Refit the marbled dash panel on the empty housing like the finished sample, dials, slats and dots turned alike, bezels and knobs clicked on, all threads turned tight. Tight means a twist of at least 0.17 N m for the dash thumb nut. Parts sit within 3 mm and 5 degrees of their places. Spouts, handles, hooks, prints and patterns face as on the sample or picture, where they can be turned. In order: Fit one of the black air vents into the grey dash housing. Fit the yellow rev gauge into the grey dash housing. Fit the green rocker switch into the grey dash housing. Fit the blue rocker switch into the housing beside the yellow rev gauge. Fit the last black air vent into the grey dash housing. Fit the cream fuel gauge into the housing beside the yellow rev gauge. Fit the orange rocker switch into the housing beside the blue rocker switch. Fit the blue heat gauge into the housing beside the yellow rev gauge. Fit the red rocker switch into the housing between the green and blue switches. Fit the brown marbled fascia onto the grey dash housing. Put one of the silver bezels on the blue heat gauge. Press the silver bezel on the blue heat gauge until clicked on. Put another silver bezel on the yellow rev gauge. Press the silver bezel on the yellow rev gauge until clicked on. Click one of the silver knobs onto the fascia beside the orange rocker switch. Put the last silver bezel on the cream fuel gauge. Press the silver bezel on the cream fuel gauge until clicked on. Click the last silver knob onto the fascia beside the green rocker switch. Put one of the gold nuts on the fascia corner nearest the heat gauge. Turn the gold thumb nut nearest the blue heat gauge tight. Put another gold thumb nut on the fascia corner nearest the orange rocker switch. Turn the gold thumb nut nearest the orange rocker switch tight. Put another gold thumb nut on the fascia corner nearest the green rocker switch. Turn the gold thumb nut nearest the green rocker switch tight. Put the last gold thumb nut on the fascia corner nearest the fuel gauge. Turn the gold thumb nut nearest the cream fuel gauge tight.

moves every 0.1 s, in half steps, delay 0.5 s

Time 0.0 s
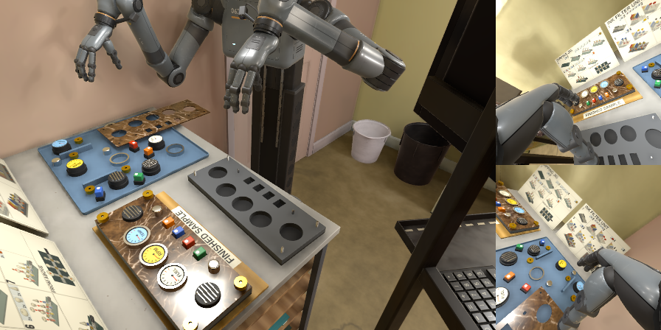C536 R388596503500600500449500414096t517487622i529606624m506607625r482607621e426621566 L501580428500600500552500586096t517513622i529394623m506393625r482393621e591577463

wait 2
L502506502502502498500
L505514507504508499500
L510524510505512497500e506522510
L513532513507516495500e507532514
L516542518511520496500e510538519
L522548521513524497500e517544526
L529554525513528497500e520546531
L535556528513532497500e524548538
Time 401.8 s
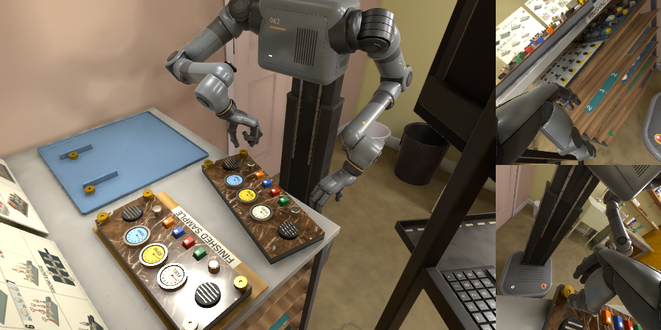C536 R500643474501600500594499534031t517523623i526570625m506571624r487540566e442605542 L569687453500600501591500541079t517502623i528406624m506405625r483404621e635609531

hold
hold
hold
R485494501500508500500t500497500i500503500m500502500e484492509
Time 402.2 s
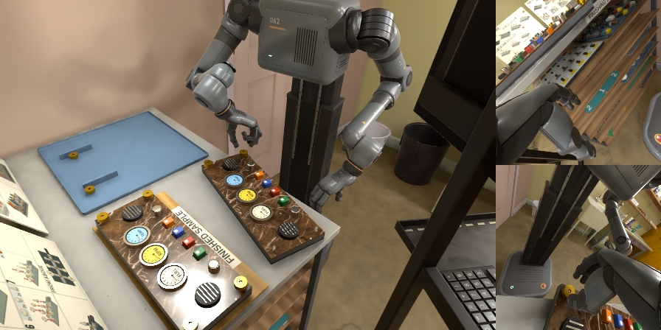C536 R500643474501600500594499533031t517523623i526570625m506571624r487540566e458620544 L569687453500600501591500541079t517502623i528406624m506405625r483404621e635609531

R465490500500518500500t500493500i501507500m500507500e463478520
R438492501500532500500t500493500e440462540
R416498502500544500500e432450557
R393500501500554500500e450460567
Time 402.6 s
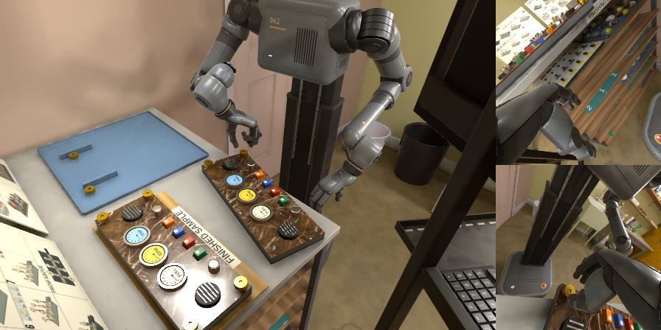C536 R499643474501600500594499533031t517523623i526570625m506571624r487540566e461623544 L569687453500600501591500541079t517502623i528406624m506405625r483404621e635609531

R383500503500560500500
R379500502500564500500
R377500501500564500500
R377500501500564500500
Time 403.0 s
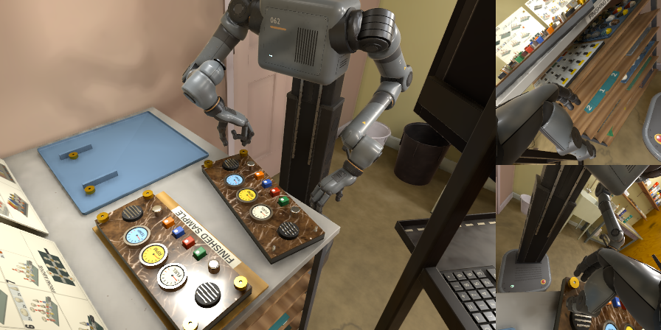C536 R490641474500600500599500516043t517517623i526577625m506577625r487540566e454618548 L569687452499600501591500541079t517502623i528406624m506405625r483404621e635609531

R375500501500564500500
R377500501500564502500
R377500501500564502500
R379500500500564502500
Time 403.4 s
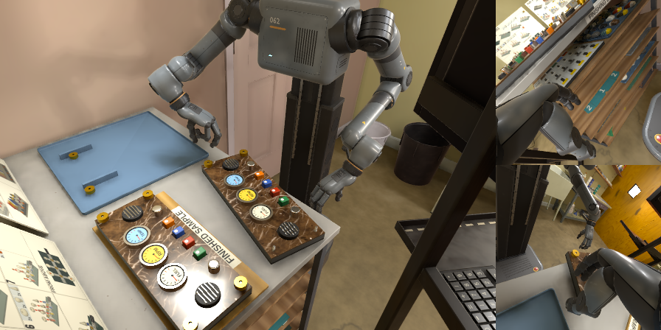C536 R465641474501600500596499471045t517516623i526577625m506578625r487540566e447612562 L569687453499600501591500541079t517502623i528406624m506405625r483404621e635609531

R379500500500562502500
R379502500500564500500
R377500499500564500500
R377500499500564502500
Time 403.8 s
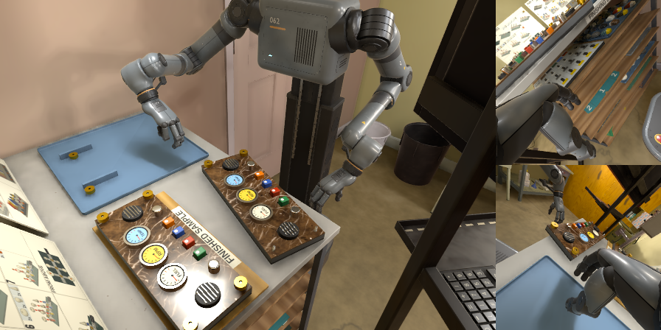C536 R438641474501600500571499430045t517516623i526577625m506578625r487540566e446610571 L569687453500600500591500541079t517502623i528406624m506405625r483404621e635609531

R377500499502564502500
R380500498502564502500
R380500498500564502500
R386502497500560502500
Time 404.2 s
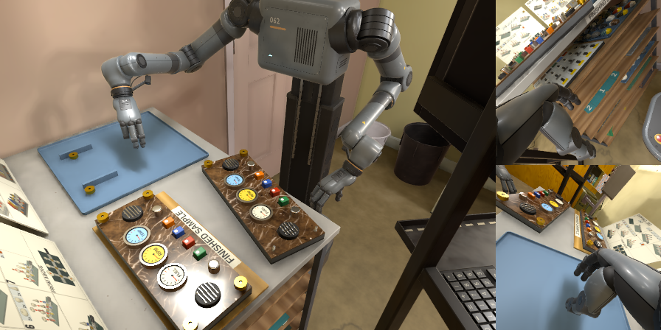C536 R411641475501600500531499405045t517516623i526577625m506578625r487540566e445609572 L569687453500600500591500541079t517502623i528406624m506405625r483404621e635609531

R394504497500556502500
R413512497502548502500
R433520497502538502500
R454528496502526502500
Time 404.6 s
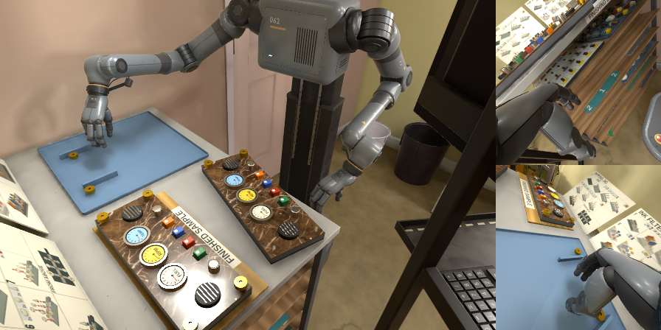C536 R384641475501600500483500401045t517516623i526577625m506578625r487540566e443607567 L569687453500600500591500541079t517502623i528406624m506405625r483404621e635609531

R472536496500516502500
R489534495
R497528497
R500516498
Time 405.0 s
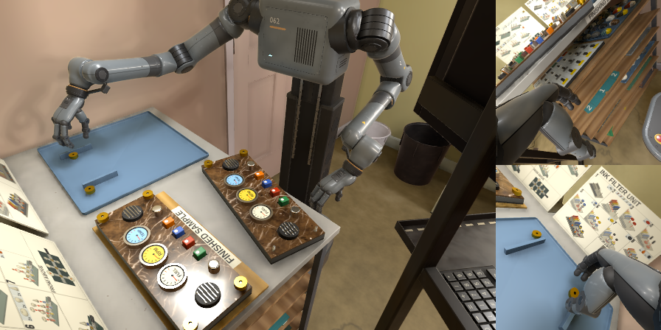C536 R363643475501600500447500415045t517516623i526577625m506578625r487540566e440604558 L569687453500600500591500541079t517502623i528406624m506405625r483404621e635609531

R502508498
hold
hold
hold
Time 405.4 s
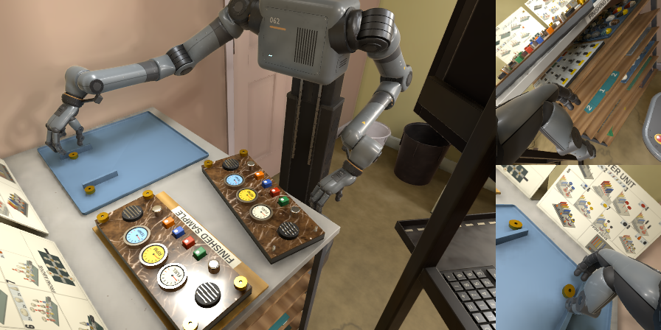C536 R357650475500600499438500421045t517516623i526577625m506578625r487540566e440603552 L569687453500600501591500541079t517502623i528406624m506405625r483404621e635609531

R502516500500500502500t500506500i500495500m500495500
R502530500497500503500
R502534500i500495500m500495500
R500526500t500504500i500495500m500495500
R502516500t500503500i500495500m500495500
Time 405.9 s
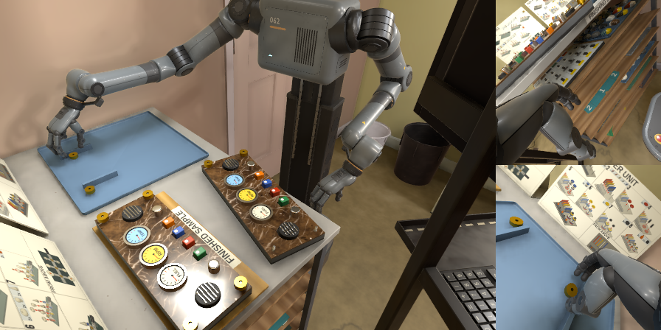C536 R357651475500600499439499421045t517516623i526577625m506578625r487540566e440604551 L569687453500600501591500541079t517502623i528406624m506405625r483404621e635609531

R502508500t500504500i500495500m500495500
Rt500504500i500495500m500495500
Rt500504500i500495500m500495500
Rt500505500i499495500m500495500
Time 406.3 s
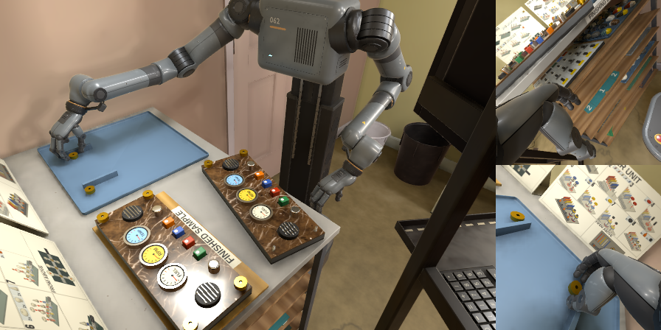C536 R357656475498600498439498421035t517521623i526573625m506573625r487540566e441606552 L569687453500600500591500541079t517502623i528406624m506405625r483404621e635609531

Ri499494500m500495500
Rt501506500i499494500m500495500
Rt501507499i500498499m500498499
Rt502515497i500496498m500496498r500500498
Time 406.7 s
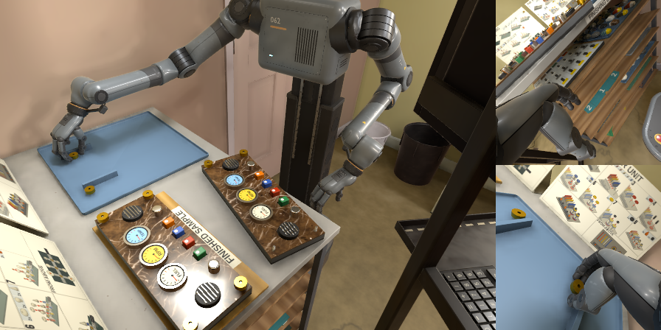C536 R358657475498600498439497421027t516523624i525567625m506567625r487540566e441606551 L570687453499600500591500541079t517502623i528406624m506405625r483404621e635609531

Rt502522494i499493497m500493496r500500497
Rt502523493i499491497
Rt502523493i499490497m500491496r500500497
Rr500500497
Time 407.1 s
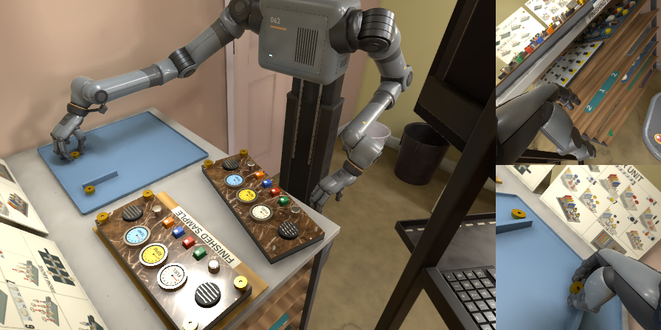C536 R358657475498600498439497421022t516524624i525562625m506562625r487540566e441606551 L569687453499600500591500541079t517502623i528406624m506405625r483404621e635609531

hold
R498502500r500500497
R498496500
R498482498
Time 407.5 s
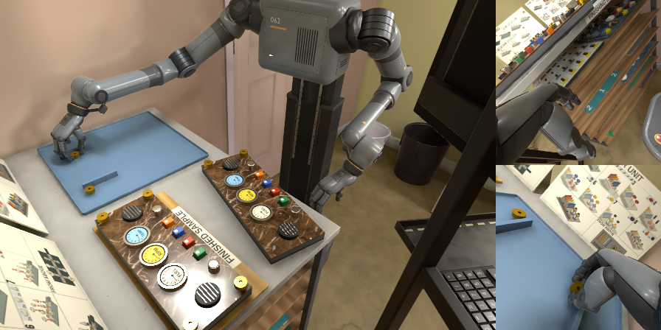C536 R358657475498600498439498421019t516526624i525561625m506561624r487540564e441606551 L570687453499600500591500541079t517502623i528406624m506405625r483404621e635609531

R498466500r500501498
R500456500500500500500
R502458500
R500460498502500498500i499489496r500501499
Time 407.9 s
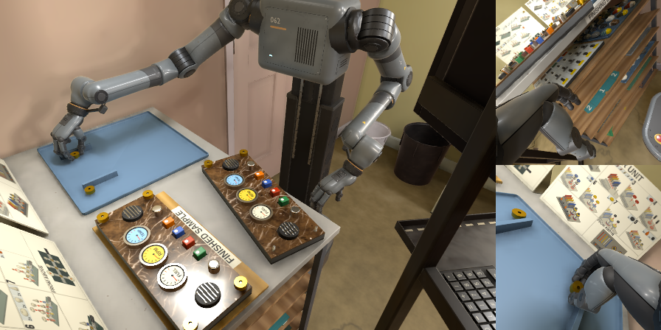C536 R358657475498600498439498421019t516526624i525561625m506561624r487540560e441606551 L569687453499600500591500541079t517502623i528406624m506405625r483404621e635609531

R500462500
R498460500
R500462502
R500474500
